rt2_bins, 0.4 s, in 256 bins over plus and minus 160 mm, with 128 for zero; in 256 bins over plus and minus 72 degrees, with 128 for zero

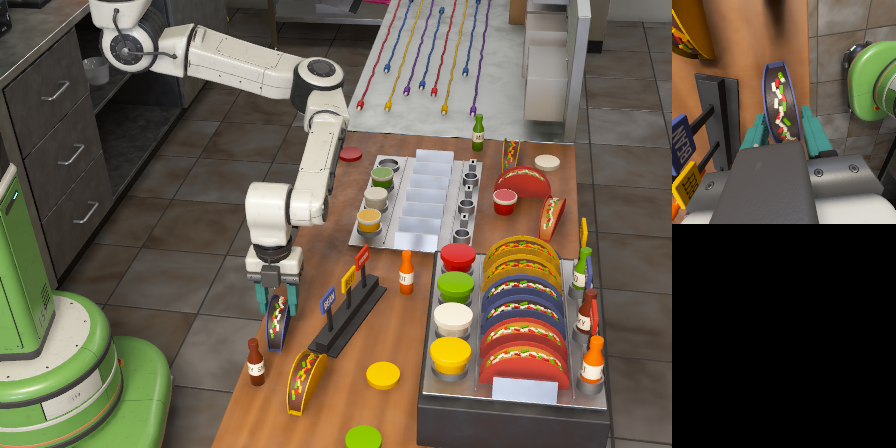R 598 -378 878, 0 0 -100, -99 16 0, 45. Base. Camera 725 -1620 1917, -1 82 -57, 100 -2 -4

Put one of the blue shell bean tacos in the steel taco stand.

0 128 128 128 127 128 128 149 128 128 128
